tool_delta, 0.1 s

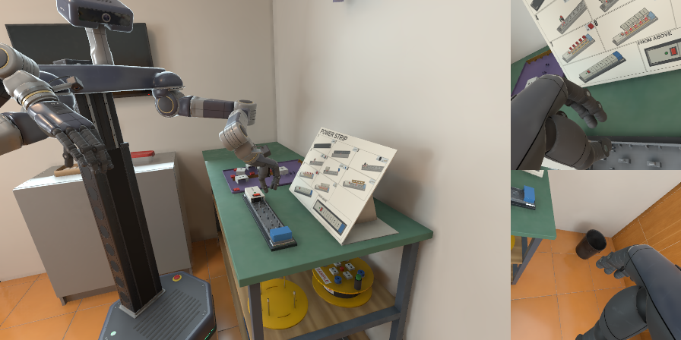R -378 141 519, 0 100 0, 94 0 -35, 96, tips 15 -12 123, 21 106 124, 4 106 125, -13 107 122, -28 104 102. L 28 345 804, 4 100 3, -73 5 -68, 19, tips 15 -29 124, 24 -63 126, 7 -64 126, -10 -41 66, -22 -39 59. Base. Camera 454, -2 33 95, 100 6 0

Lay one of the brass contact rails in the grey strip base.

R500500500500500500500t500500500 L457468502502498483494t500498499i500502499m500502499r500500500l500500500 B500500500
